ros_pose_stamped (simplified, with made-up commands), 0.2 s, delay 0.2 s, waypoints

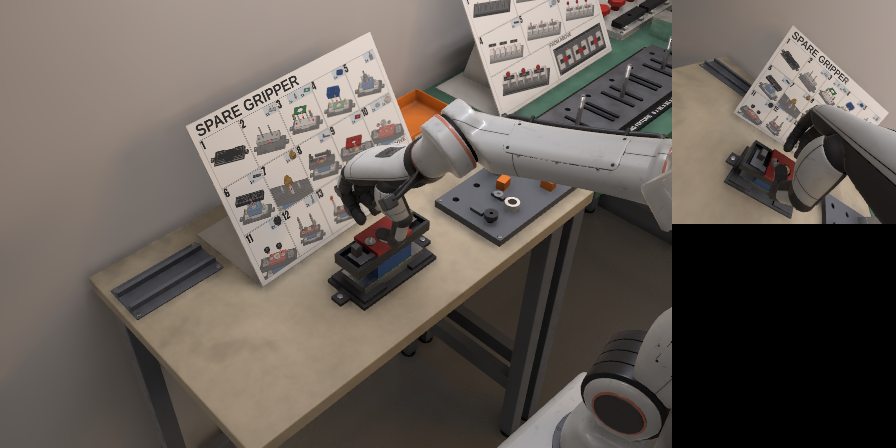R 504 84 109, 5 -1 -100, 100 2 5, 14, tips 25 42 155, 24 92 156, 9 62 105, -14 57 94, -31 55 85. Base. Camera -169 690 942, 58 -46 -67, -65 -76 -4
pose: {position: {x: 0.5045, y: 0.0843, z: 0.1089}, orientation: {x: 0.699, y: 0.715, z: 0.015, w: 0.023}}
gripper: {position: 0.0140}
thumb: {thumb_x: 0.0245, thumb_y: 0.0416, thumb_z: 0.1550}
index: {index_x: 0.0244, index_y: 0.0918, index_z: 0.1563}
middle: {middle_x: 0.0092, middle_y: 0.0619, middle_z: 0.1054}
ring: {ring_x: -0.0139, ring_y: 0.0570, ring_z: 0.0940}
little: {little_x: -0.0306, little_y: 0.0552, little_z: 0.0846}
base: {forward: 0.0000, left: 0.0000, turn_left: 0.000}

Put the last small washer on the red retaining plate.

pose: {position: {x: 0.5032, y: 0.0579, z: 0.1454}, orientation: {x: 0.763, y: 0.645, z: 0.015, w: 0.025}}
gripper: {position: 0.0141}
thumb: {thumb_x: 0.0247, thumb_y: 0.0416, thumb_z: 0.1550}
index: {index_x: 0.0250, index_y: 0.0916, index_z: 0.1571}
middle: {middle_x: 0.0087, middle_y: 0.0617, middle_z: 0.1050}
ring: {ring_x: -0.0140, ring_y: 0.0571, ring_z: 0.0941}
little: {little_x: -0.0300, little_y: 0.0560, little_z: 0.0839}
base: {forward: 0.0003, left: -0.0001, turn_left: 0.000}
